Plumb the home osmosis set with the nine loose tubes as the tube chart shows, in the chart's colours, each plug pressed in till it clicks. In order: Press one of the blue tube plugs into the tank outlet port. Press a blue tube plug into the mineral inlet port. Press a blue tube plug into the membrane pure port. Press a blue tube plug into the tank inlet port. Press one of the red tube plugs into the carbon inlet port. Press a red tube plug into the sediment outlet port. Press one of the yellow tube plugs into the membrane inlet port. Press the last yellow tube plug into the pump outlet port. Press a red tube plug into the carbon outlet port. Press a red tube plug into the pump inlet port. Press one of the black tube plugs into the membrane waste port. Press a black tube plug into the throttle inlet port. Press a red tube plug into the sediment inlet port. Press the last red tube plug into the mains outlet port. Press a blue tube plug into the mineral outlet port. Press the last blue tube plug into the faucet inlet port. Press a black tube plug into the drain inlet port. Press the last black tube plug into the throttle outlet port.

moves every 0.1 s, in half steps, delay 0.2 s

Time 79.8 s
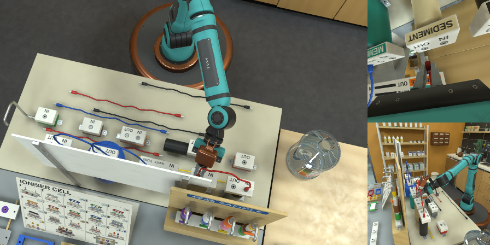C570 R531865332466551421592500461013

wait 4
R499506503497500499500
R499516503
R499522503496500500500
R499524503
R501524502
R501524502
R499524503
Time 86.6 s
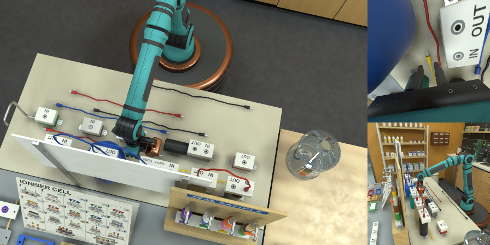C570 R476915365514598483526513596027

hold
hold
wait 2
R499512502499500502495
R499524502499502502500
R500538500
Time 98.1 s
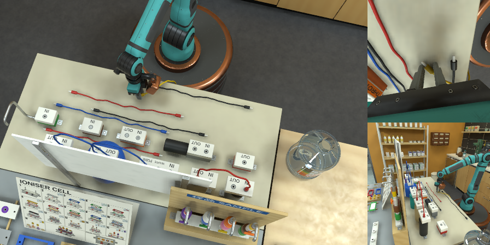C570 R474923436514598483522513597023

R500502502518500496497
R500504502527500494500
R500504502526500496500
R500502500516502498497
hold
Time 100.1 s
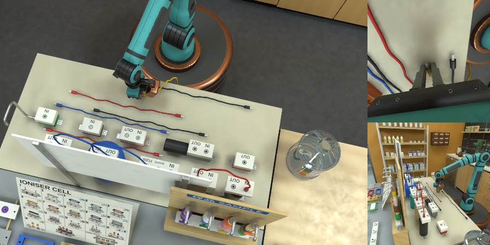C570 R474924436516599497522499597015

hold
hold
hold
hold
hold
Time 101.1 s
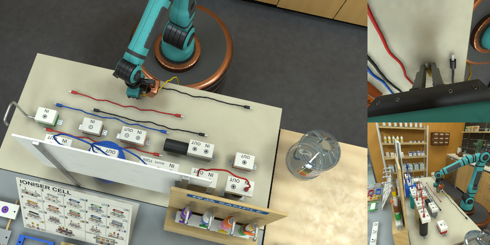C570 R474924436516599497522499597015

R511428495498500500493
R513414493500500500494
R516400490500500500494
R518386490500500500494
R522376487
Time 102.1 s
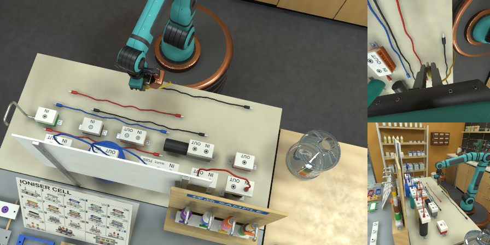C570 R479892432516599496522500598013

R540372477
R543374472
R546376467
R549378462
R551382455
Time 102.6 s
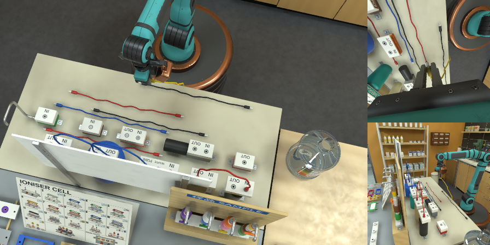C570 R486866428516599496522500598013

R554388449
R558394440
R561400433
R560410429
R557418426500500498500
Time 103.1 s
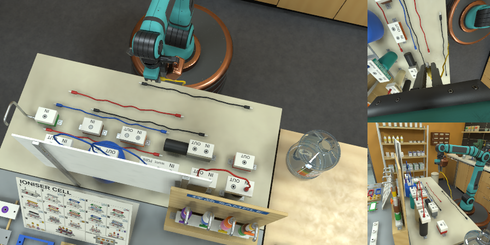C570 R497841417516599496522500598013

R555428426
R552436429
R549444434
R544450439
R540456444
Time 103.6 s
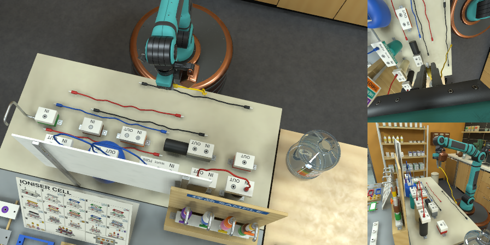C570 R507827404516599496522500598013

R536460449
R531466456
R526470461
R517480476
R509488488
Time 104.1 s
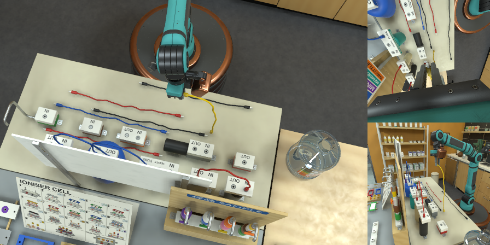C570 R515818392516599496522500598013

hold
hold
hold
hold
hold
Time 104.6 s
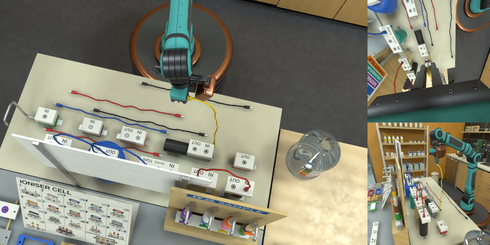C570 R518816389516599496522500598013

hold
R497496505
hold
hold
hold
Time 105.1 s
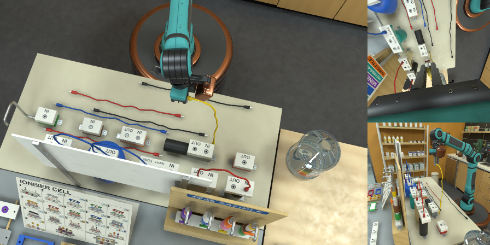C570 R517816389516599496522500598013

hold
hold
hold
hold
hold
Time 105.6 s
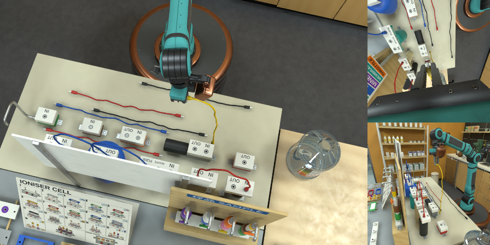C570 R517816389516599496522500598013

hold
hold
hold
hold
hold
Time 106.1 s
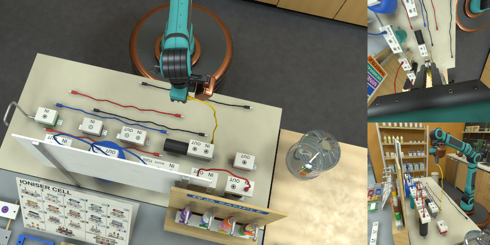C570 R517816389516599496522500598013

hold
hold
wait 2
R499506521
R499514541
R498524564
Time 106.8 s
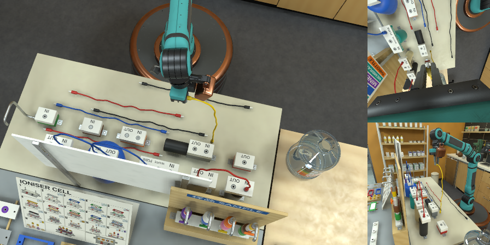C570 R517816389516599496522500598013

R495530579
R490540592
R484546602
R476554610
R466560612
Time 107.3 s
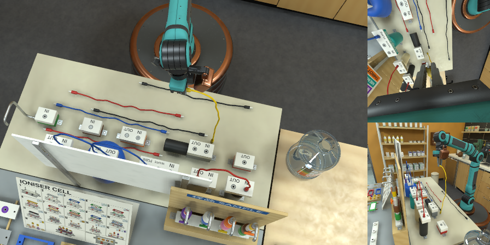C570 R517822402516599496522500598013

R455566609
R445570603
R435576593
R426580582
R420586572
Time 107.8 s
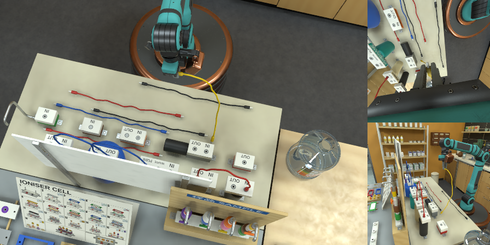C570 R510834421517598496522500598013

R415588560
R413592549
R408594539
R408596529
R407598523
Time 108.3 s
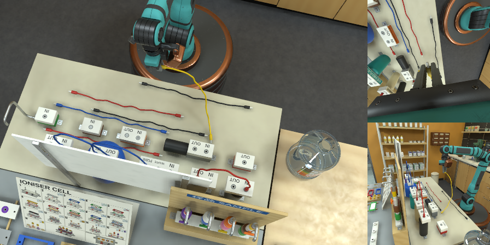C570 R492853435517598496522500598013

R410600518
R409602516
R413604514
R414606511
R418608510
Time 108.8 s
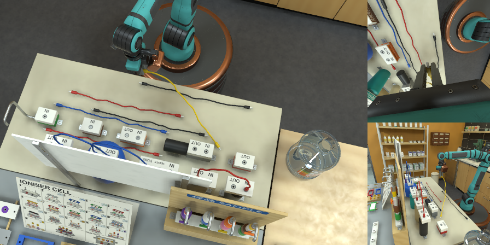C570 R474873440517598496522500598013

R422610510
R426608509
R430604508
R436600506
R442594507
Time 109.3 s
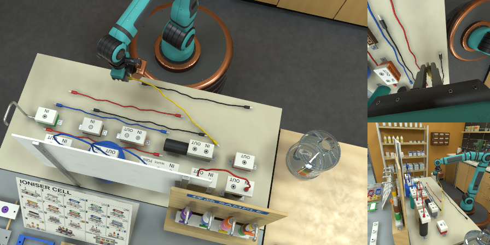C570 R458895441517598496522500598013

R448586506
R454580506
R460572505
R464564504
R468556505
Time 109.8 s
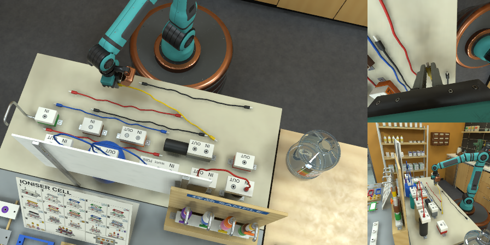C570 R448912442517598496522500598013

R473548506
R482530504
hold
R498504500
hold
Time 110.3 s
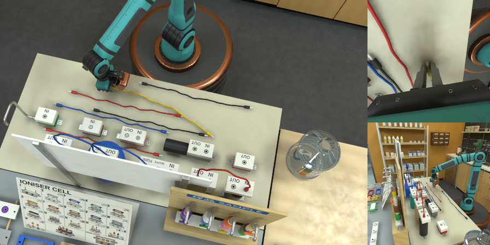C570 R442923443517599496522500598013

hold
hold
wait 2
R504498499
hold
hold
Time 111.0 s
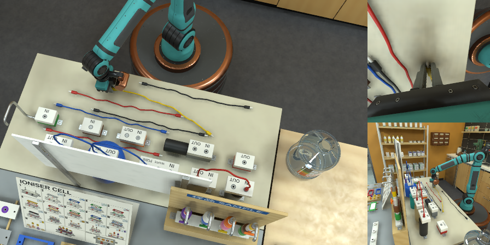C570 R441924443516599496522500598013

hold
hold
R500498502500500500514
hold
hold
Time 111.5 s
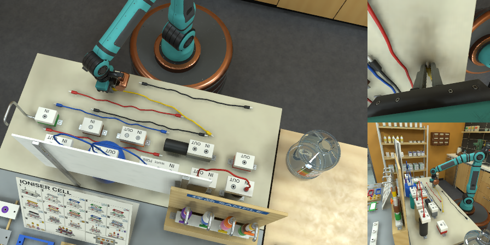C570 R442924443516599496522500598016

hold
hold
hold
hold
R504490501503500514500
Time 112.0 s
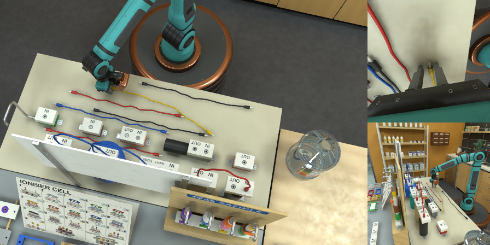C570 R442924443517599496522500598027

R508482500506502525494
R513478501508502537500
R513480501509502541500
R513486501510502543500
R511494502510502543500
R511502502510502543500
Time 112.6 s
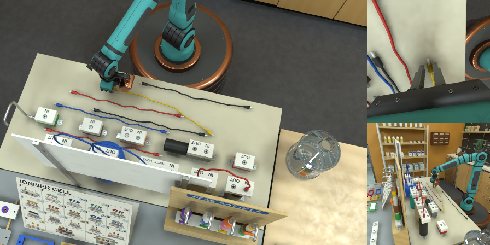C570 R443922443501600500523500597021

R511508502508500541500
R508512500506500532500
R504512501
hold
hold
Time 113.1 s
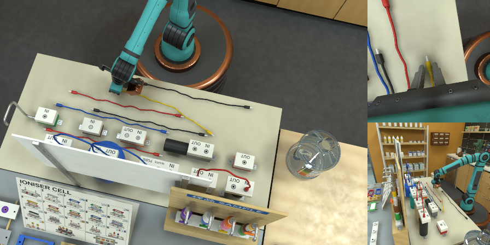C570 R445922443473596507524500597021

hold
R502500501500500500479
hold
hold
R500498500
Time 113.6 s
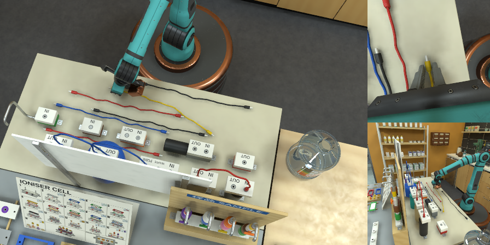C570 R445924443470595508524500597013

hold
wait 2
R497476497495504497500
R493452487493510496500
R481428466488516493500
R472418441483522490500
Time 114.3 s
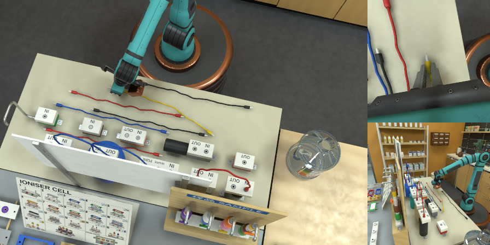C570 R444921442471595507526501597013

R465414416478526488500
R463414401474530485500
R472412391471530485500
R482412386467530484500
R498412385463528482500
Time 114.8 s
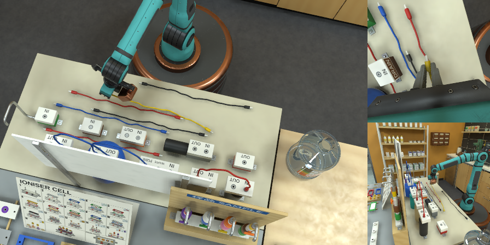C570 R439907429479598499541510591013

R511412387460526481500
R525412391460524480500
R537412393458522477500
R549412394458520477500
R559414395459518474500
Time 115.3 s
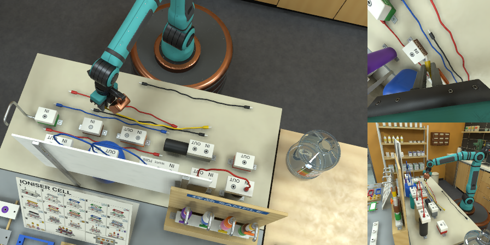C570 R440888404490596476561525575013

R571414399458516473500
R579414401458514471500
R589416403459512470500
R595418405461510469500
R602426407462508467500
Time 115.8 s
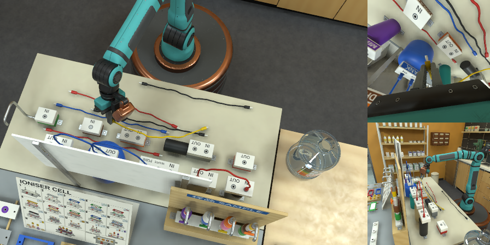C570 R452873385501588453573532561013

R608430408461506466500
R611438409462504464500
R614446409463502462500
R616458409466502460500
R619470409467500460500
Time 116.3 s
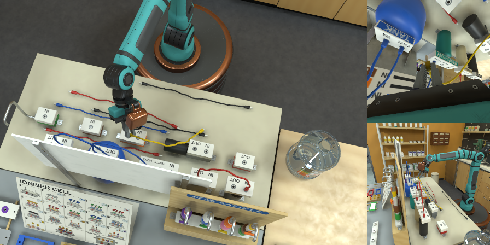C570 R472859366516572432583528549013

R619488408469500458500
R617506410471498457500
R606526417474498459500
R592538428477496462500
R571548446481496466500
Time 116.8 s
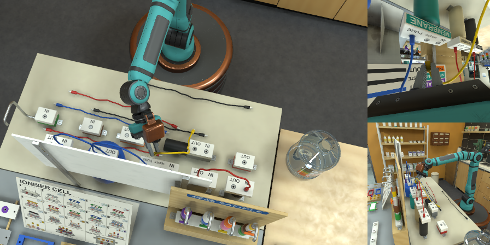C570 R495856348533550419589514544013

R551550460485496472500
R529536479489498481500
R513520491
hold
hold
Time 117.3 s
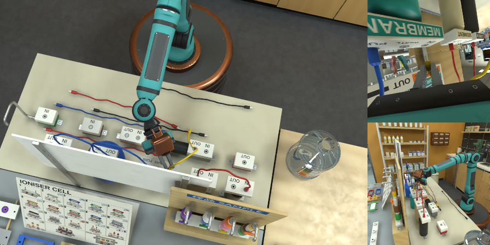C570 R507864338543532416589501545013

hold
hold
hold
R501498503
hold
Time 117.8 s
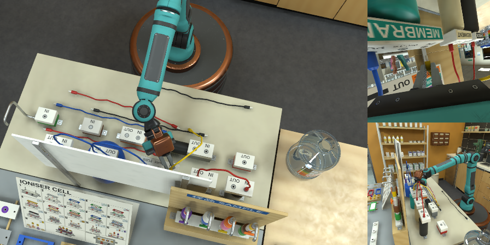C570 R507865338543532415589500545013

hold
hold
hold
hold
hold
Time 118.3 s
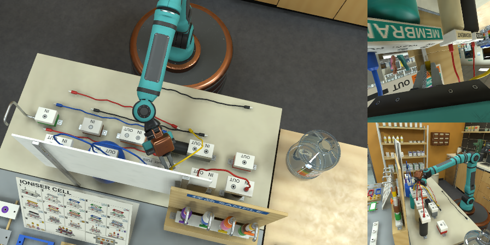C570 R507865338543532415589500545013

hold
hold
R500508504501500498500
R500518504
R500524504499498497500
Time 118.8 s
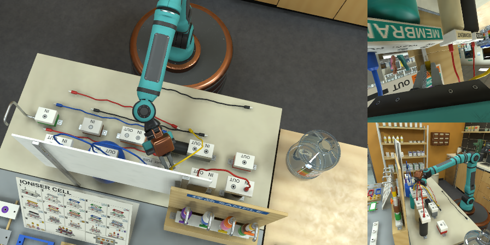C570 R507865338543532415589500545013

R498524504
R498524504
R499524502
R501526503
R501526503
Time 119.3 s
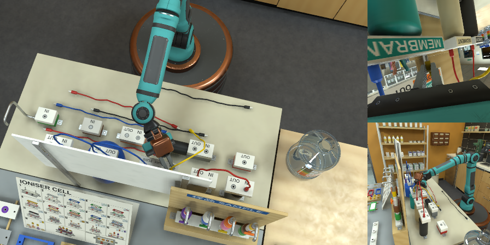C570 R507870338544531416589500546013

R501528503503500499500
R501526503
R501524503
hold
hold
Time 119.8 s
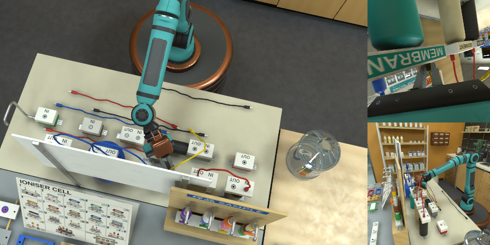C570 R507873338544530415589499546013

hold
hold
hold
R501508503
R501504503
R501502503
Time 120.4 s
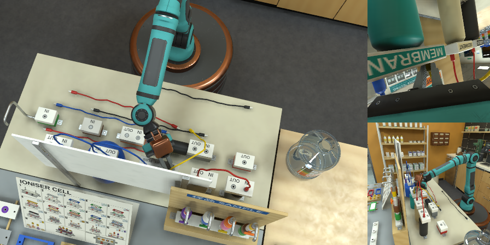C570 R507873338544529415589499546013

hold
hold
hold
R501496503502500501509
R501494503502500501514
R501492503
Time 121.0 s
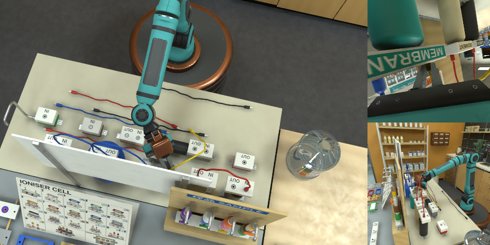C570 R507873338544531416589499546013

hold
hold
hold
hold
hold
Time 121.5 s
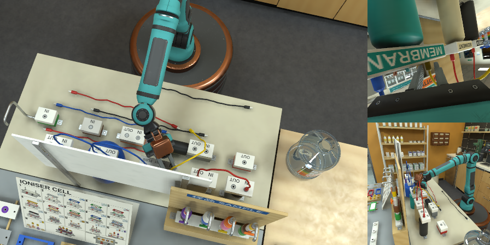C570 R507873338544532416589499546027

hold
R498496504
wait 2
R493484528
R490474554504502497500
R506474584509504491500
R529488602517508484500
R557512609524510479500
R573532609528510476500
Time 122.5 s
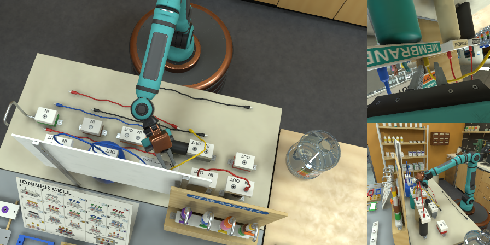C570 R506870344543532416589497545027

R581546609530510474500
R584554610531510475500
R583558612533508475500
R582560613533506477500
R577564613534504477500
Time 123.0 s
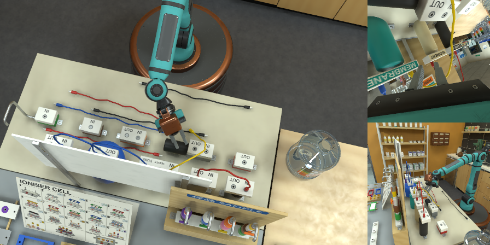C570 R519876366544540419590475536027

R576566614535504479500
R573566617536502480500
R570566618534500484500
R566568610534498485500
R562570597532498488500
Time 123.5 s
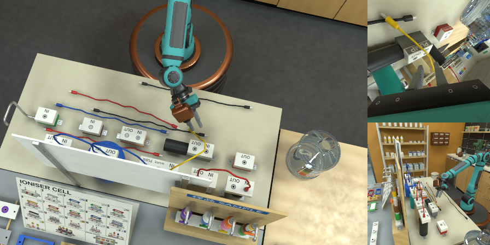C570 R537890390548551429585452523027

R555570562527498490500
R545564528522498493500
R530546504
hold
hold
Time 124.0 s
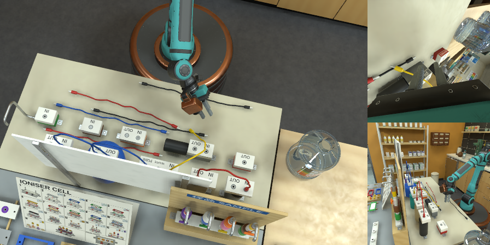C570 R547903404553559439581443514027

hold
hold
hold
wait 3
R485502495502492511494
R469508491502482523500
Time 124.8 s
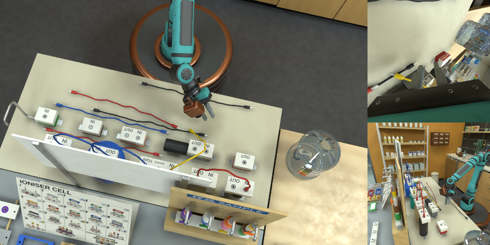C570 R549906404554561441580442513027

R456512486505476531500
R452512485506474536500
R452512487506474538500
R453512489505472538500
R457512490506472539500
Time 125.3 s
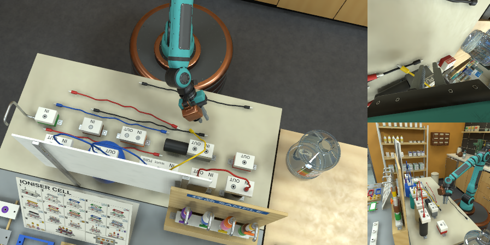C570 R541908401549572450587457524021

R459512490505472537500
R461510491506474538500
R463512490505474538500
R465512490504474538500
R470516489505474539500
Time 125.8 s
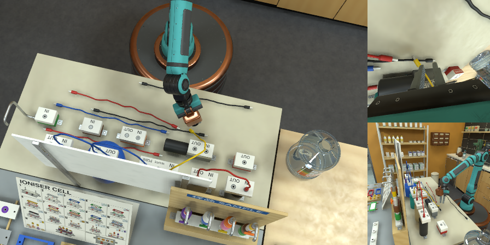C570 R534911399538584461590477538021

R479524483504476538500
R490530479503480533500
R501534478502486522500
R509534477
R510528480
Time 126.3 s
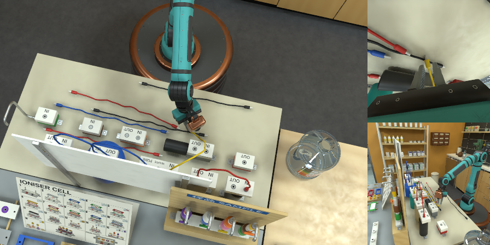C570 R529916396522592468585498552021

R509518487
R504510493
hold
hold
R501498503500500500479
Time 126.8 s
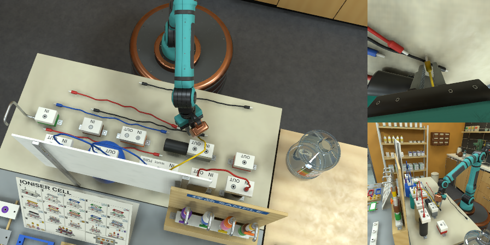C570 R531921392520593469584500554021

hold
hold
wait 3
R495474508495500497500
R491450513488500492500
R491424513479500484500
